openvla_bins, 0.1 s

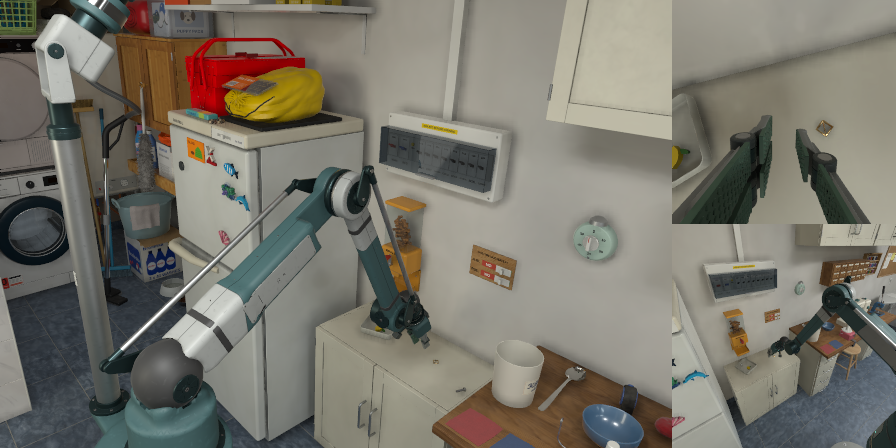R 332 448 1981, 29 60 75, 54 55 -64, 30. Camera 1845, 3 -93 -37

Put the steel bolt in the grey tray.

139 135 115 122 131 135 47
